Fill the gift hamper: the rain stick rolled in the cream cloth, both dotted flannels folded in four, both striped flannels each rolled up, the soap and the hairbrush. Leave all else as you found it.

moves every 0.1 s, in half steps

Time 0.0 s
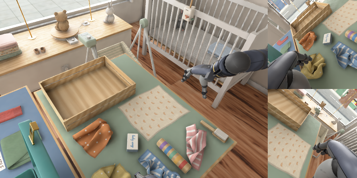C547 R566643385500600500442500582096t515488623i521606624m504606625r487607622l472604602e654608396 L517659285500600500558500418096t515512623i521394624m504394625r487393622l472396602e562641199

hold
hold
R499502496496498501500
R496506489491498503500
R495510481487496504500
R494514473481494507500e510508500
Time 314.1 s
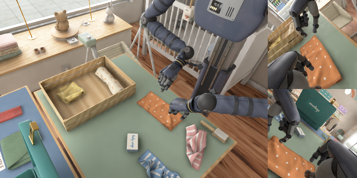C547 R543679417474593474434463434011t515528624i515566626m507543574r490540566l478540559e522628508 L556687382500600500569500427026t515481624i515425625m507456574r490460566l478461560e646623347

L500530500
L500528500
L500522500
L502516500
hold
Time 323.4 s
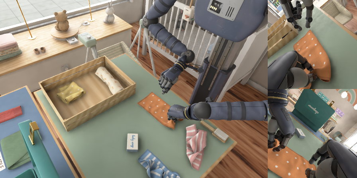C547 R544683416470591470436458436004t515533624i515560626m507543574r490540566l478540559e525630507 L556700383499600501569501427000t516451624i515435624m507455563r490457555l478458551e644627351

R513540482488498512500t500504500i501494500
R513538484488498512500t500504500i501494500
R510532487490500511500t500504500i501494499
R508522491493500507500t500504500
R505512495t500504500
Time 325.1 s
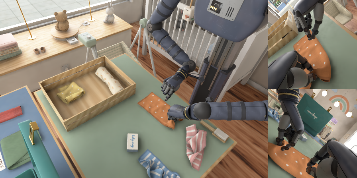C547 R547692412462584461441446440000t515539624i517551626m507544569r490541562l479540556e531634501 L556700383499600501569501427000t516451624i515435624m507455563r490457555l478458551e644627351

Rt500506498i500497499r500500501
Rm499500500r500501500l501500500
Rm500500499r500501499
R500502500r500500498l500500499
R500506498t501504499m500500499
R500508498i501496499r500500499
R498510498
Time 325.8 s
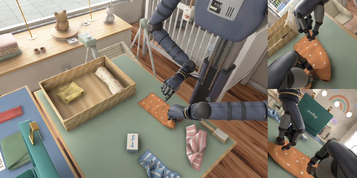C547 R547693411462584461441446440000t515540624i517551626m506544569r490541561l478540556e531635501 L556700383499600501569501427000t516451624i515435624m507455563r490457555l478458551e644627351

R498512498l501501499
R501512496t500504498
R501512496
R500512498i500497499
R500512498
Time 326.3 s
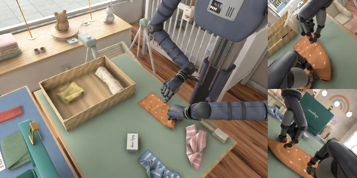C547 R547696411462584461441445440000t515540624i518551626m506544569r490541561l479541555e532635500 L556700383499600501569501427000t516451624i515435624m507455563r490457555l478458551e644627351

R501512496
R501512496
R501510496
R500510498
R500508498t501506498i501495498m500500499
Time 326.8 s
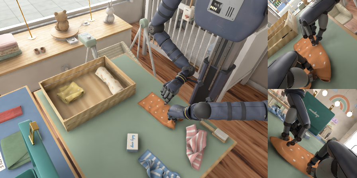C547 R548698410462584461441445440000t515539624i517550625m506544569r490541561l479541555e533636499 L556700383499600501569501427000t516451624i515435624m507455563r490457555l478458551e644627351

Rt501507498r500500499
R500502500i501495498m500501498l500500499
Rr500501499
Ri500495498
L500500500500500500500t501491497i502510498
Rt501508498 Lt501485494i502515496
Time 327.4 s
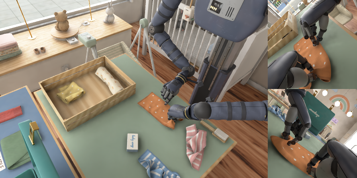C547 R548699410462584461441445440000t514539624i517549625m506545566r490542559l479541554e533636499 L556700383499600501569501427000t516451624i515435625m507455563r490457555l478458551e645627350

Rt501508499 L500498498498500498500i502516495
L500492500t502483493i503517495
Ri501494498r499500499 L497482504496502497500t502483493
Rt502509498i501493498 L493474507
R498504500 L490472509i502518494
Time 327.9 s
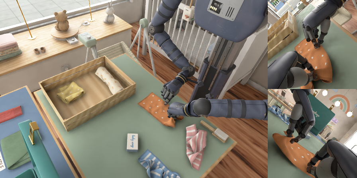C547 R548699410462584461441446440000t514541625i517551625m506545566r490542559l479541554e534636499 L555696384500600499568499427000t516451624i516436625m507455563r490457555l478458551e644626350

L488472510
L488472512
L486472514
L485474516
L483478515500500498500
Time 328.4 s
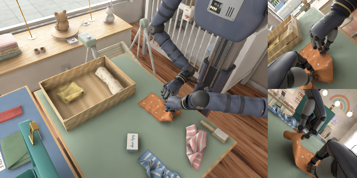C547 R548699410462584461441446440000t514542625i517551626m506545566r490542559l478541554e534636499 L552689387500600499568499427000t516451624i515436625m507455563r490457555l478458551e642626350

L483480517498500498500
L483482519496500497500
L483486519497500495500
L486490514497500495500
L490492511496500497500
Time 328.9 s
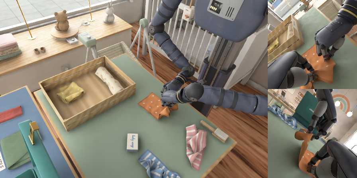C547 R548699410462584461441446440000t514542625i517552626m506545566r490542559l478541554e534636499 L548685392504600496568495427000t516451624i515436625m507455563r490457555l478458551e636628351

L495496507
hold
hold
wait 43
R503500505 L498498500500500498500
R509496510 L496496501498500498500
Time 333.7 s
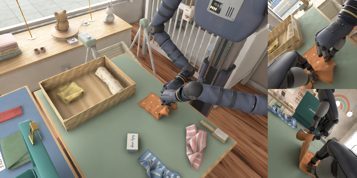C547 R548699410462584461441446440000t514542625i517552626m506545566r490542559l478541554e534636499 L547684392504600496568494427000t516451624i515436625m507455563r490457555l478458551e635628351

R514492512 L491494507496502497500
R520488515 L490494511495504495500
R523484518 L488496512493504493500
R526480516500502500500 L485496518491506492500
R531476511505502497500 L478498521485508491500
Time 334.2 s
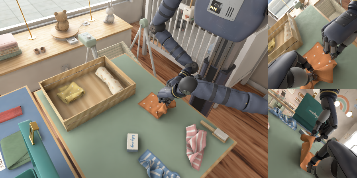C547 R553696415462584461441446440000t514541625i517551626m506545566r490542559l478541554e536636502 L544683395509599490565487425000t516451624i515436625m507455563r490457555l478458551e628629353

R534474504508500491500t501505499i500496499m500499501r500500501 L475498526481512491500
R533476499510500489500t501505498i501496499m500499502r500499502l500500501 L473500530477514490500
R527480496510500491500t501504498m500499503r500499502l501499502 L475502530475514490500
R517486497i501496499r500499502 L477502529476512488500
Rt501505498i501495498 L477504527476510488500
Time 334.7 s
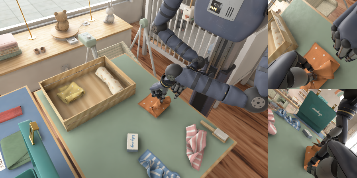C547 R561690415468589468437454437000t514541624i517552626m506543569r490541561l479540555e538637503 L538683401516594469554466423000t516451624i515436625m507455563r490457555l478458551e611629359

L480508525476510488500
Rm500500499r500501500 L480512523476508488500
Rr500501499 L480514521476508488500
Ri500496499l500501499 L482516523476508488500
L484518524475508490500e443482539
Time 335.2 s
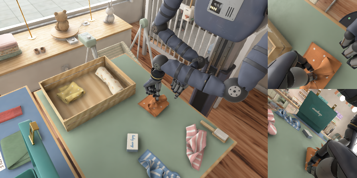C547 R561690415468589468437454437000t514541624i517552626m506543569r490541561l479540555e539637503 L533686407523582448543443430000t516451624i515436625m507455563r490457555l478458551e595627370

Rt501504499 L484520522477510490500e442476535
Ri501495498 L485522518477510490500e451480541
L487522516479508492500e462488546
Rt501504498 L491518515485506495500e471488538
Ri501496499 L494514511490504496500e478488525
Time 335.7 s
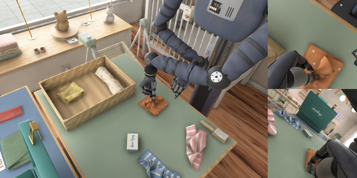C547 R561690415468589468437454437000t514541624i517552626m506543569r490541561l478540555e539637503 L530691411525568431533427440000t516451624i515436625m507455563r490457555l478458551e582622380

hold
R500500498 L500502500498500500500
L500500498
hold
Ri500497499
hold
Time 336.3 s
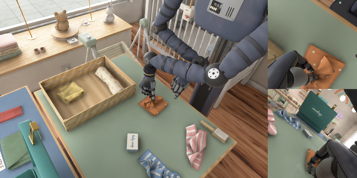C547 R561690415468589468437454437000t514541624i518552626m506543569r490541561l478540555e538637503 L529692411525566429532425442000t516451624i515436625m507455563r490457555l478458551e581621382

hold
hold
R502500500t501503499
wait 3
Lt501487494i502515495r500501501l500501501
L500498498t500505500i501503499m500500502r500502504l501502503
L503496496t499524501i500490500m499501506r500502507l501502506
L503496496t500527501i500485501r500502508l501502507
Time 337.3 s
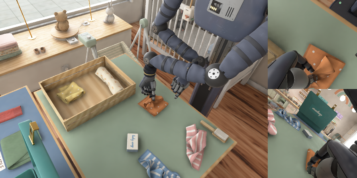C547 R561690415468589468437454437000t514541624i518552626m506543569r490541561l478540555e539637503 L529691411525566429532425441000t516458624i516436625m507455566r490459559l478460554e581621381

L502496498t499528500m500501504r500501503
L500496498t500516499m500500505r500500502
L501496496m500501505r500500502l500500501
L501496496t500502500
Lr500500502
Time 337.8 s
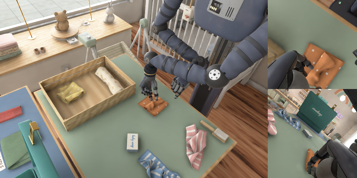C547 R561690415468589468437454437000t514541624i518552626m506543569r490541561l478540555e539637503 L530690410525566429532425441030t515485624i515422626m506457574r490460565l478461559e581621380

L502496498
L503496496
L503496496
hold
L500496498
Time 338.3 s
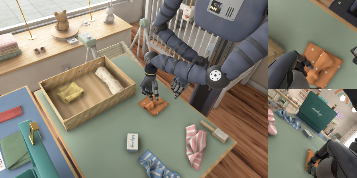C547 R561690415468589468437454437000t514541624i518552626m506543569r490541561l478540555e539637503 L530690409525566429532425441030t515485625i515422626m506457574r490460566l478461559e582621379

L501496496
hold
L502498498
hold
hold
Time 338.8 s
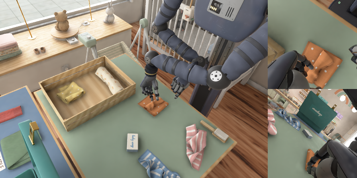C547 R561690415468589468437454437000t514541624i518552626m506543569r490541561l478540555e539637503 L530689409525566429532425441030t515485625i515422626m506457574r490460566l478461559e582621378

hold
Rt500500499i501500500 L500494500506500503500
Rt500488501i499512502m500500502r500500502l500500502 L500486500509498506500
Rt500475501i498525501m500500505r500500503 L500478498515496509500
Rt500473500i497527499m500500505 L501472496521494509500
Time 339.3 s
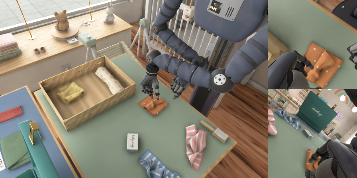C547 R561690415468589468437454437017t514524625i516569627m506543572r490541563l478540557e539637503 L530686409523573435536432436030t515485625i515422626m506457574r490460566l478461559e584622375

Rt500483499m500500502r500500502l500500502 L501468494523492510500e520496451
Ri499508499m500500501r500500502 L501464496524492512500e523494449
Ri500502500 L503462494526490512500
Rt501500501i500499500r500499501l501499501 L504464490527490510500
R500498498502500498500r500499501 L509464481527488510500
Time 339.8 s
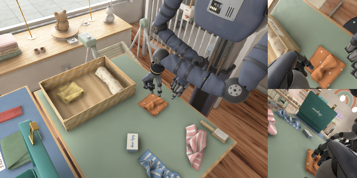C547 R561690415468589468437454437034t515513624i515581626m506543574r490541565l478540559e539637503 L531677408519588456548453426030t515485625i515422626m506457574r490460566l478461559e592622362

R498498498504500499500 L515462472527488510500
R496498497506500501500t500501500l500500501e495500491 L521462459527488509500
R497498495508502501500t500501500i500499500 L524464451527488509500
R497496493508502499500 L527470446527488510500
R495496493510502500500 L529478444526488512500
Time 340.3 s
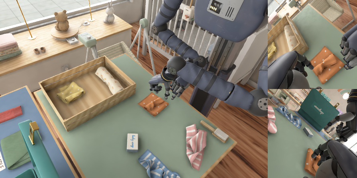C547 R560690414468591474437459434032t515514624i515579626m506543574r490540566l478539560e538637501 L537668397513597481560477423030t515485625i515422626m506457574r490460566l478461559e609622349

R493494495512502500500 L529488444524488512500
R491494492512502500500 L527496446522488514500
R487494490516502501500 L528500442521486518500
R482494487520502501500 L528504438521486520500
R477494482524504500500 L529508434521486520500
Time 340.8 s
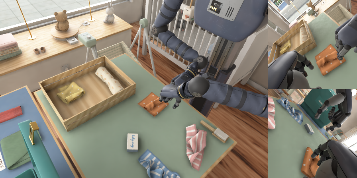C547 R557688412467594489436469430032t515514624i515579626m506543574r490540566l478539560e538638498 L544667382498600502571503429030t515485625i515422626m506457574r490460566l478461559e633619341

R475496482526504500500 L529510434519486519500
R471496479528504501500 L527512437517486519500
R467498478528504501500e495504457 L523512445517486519500
R463504478528504501500e491502454 L520514451515488517500
R459510477528504501500e491502454 L520518455514490516500
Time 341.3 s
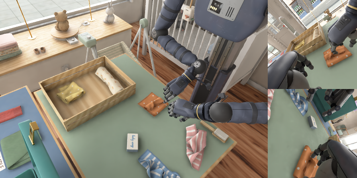C547 R548688407466593514433487427032t515514624i515579626m506543574r490540566l478539560e538639488 L549670368480597516576526440030t515485625i515422626m506457574r490460566l478461559e652615339

R457512477526504500500e493500454 L516520462512490516500
R459514479524504500500 L513518468508492513500
R466514484520502501500 L510514477507494509500
R474510488516502501500 L507512485505496507500
R485504493
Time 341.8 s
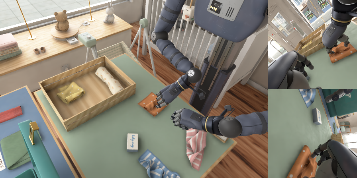C547 R539691403467588533431500428032t515514624i515579626m506543574r490540566l478539560e537639478 L552674361469593521576537447030t515485625i515422626m506457574r490460566l478461559e658616343

hold
hold
hold
hold
R504508499
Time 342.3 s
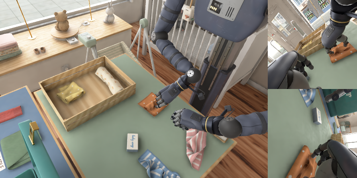C547 R539691403466588532431500428032t515514624i515579626m506543574r490540566l478539560e536639478 L552674361469593521576537447030t515485625i515422626m506457574r490460566l478461559e658616343

R508516499
R512522500
R512524502
R508522503
R501518504
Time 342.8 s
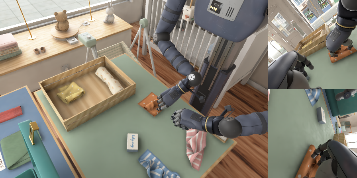C547 R541697403466588532431500428032t515514624i515579626m506543574r490540566l478539560e539639477 L552674361469593521576537447030t515485625i515422626m506457574r490460566l478461559e658616343

R492512509
R486508514
R483504515
R485500516
R485500516
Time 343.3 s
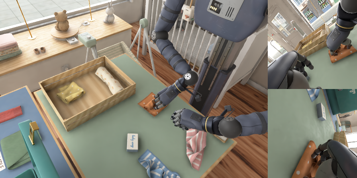C547 R538699407466588532431500428032t515514624i515579626m506543574r490540566l478539560e537639481 L552674361470593521576537447030t515485625i515422626m506457574r490460566l478461559e658616343

R485500516
R483500515e482494513
R483500515
R483498515
R485496516
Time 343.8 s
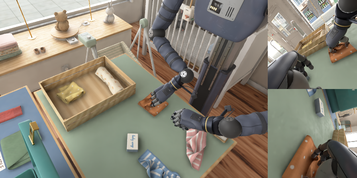C547 R533699411466589532431500428032t515514624i515579626m506543574r490540566l478539560e533638485 L552674361470593521576537447030t515485625i515422626m506457574r490460566l478461559e658616343

R485492516
R485492516
R485496516
R483498515 L500500500
R483498515
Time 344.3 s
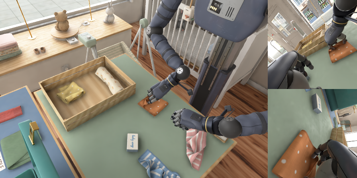C547 R529697415466589532431500428032t515514624i515579626m506543574r490540566l478539560e530636489 L552674361469593521576537447030t515485625i515422626m506457574r490460566l478461559e658616343

R483500515
R483500515
R486500514
R488500512
R492500509
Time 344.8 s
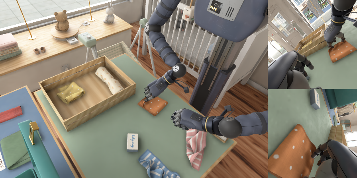C547 R525697418467588532431500428032t515514624i515579626m506543574r490540566l478539560e528635493 L552674361470593521576537447030t515485625i515422626m506457574r490460566l478461559e658616343

R495500503
hold
hold
hold
R498502502
R497504504
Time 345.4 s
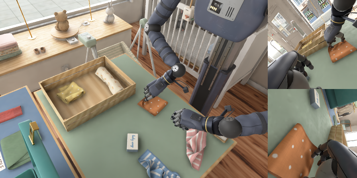C547 R525697419466588532431500428032t515514624i515579626m506543574r490540566l478539560e528635494 L552674361470593521576537447030t515485625i515422626m506457574r490460566l478461559e658616343

R495506507
R492506509
R488504512
R486502514e486492510
R484500514
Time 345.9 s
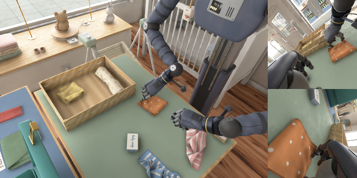C547 R522698422466588532431500428032t515514624i515579626m506543574r490540566l478539560e526634496 L552674361469593521576537447030t515485625i515422626m506457574r490460566l478461559e658616343

R484500514
R488498512
R492494511498500500500
R496478510492500499500
R500464510487498496500
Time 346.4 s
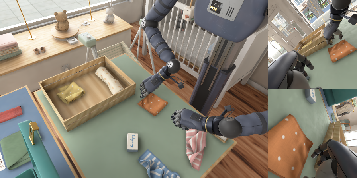C547 R520696424467589530431499428032t515514624i515579626m506543574r490540566l478539560e523631500 L552674361470593521576537447030t515485625i515422626m506457574r490460566l478461559e658616343

R503460509483498493500
R509464508479498491500
R517470507477498490500
R526474504475498490500
R536476500473498490500e497486532
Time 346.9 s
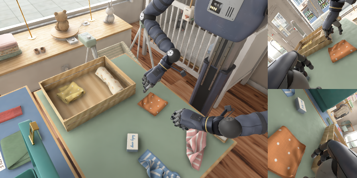C547 R524687425475596509432490427032t515514624i515579626m506543574r490540566l478539560e521627511 L552674361470593521576537447030t515485625i515422626m506457574r490460566l478461559e658616343

R545478497474496488500
R549482498474496488500
R549486498473498490500
R541492497479498492500
R531494497485498493500
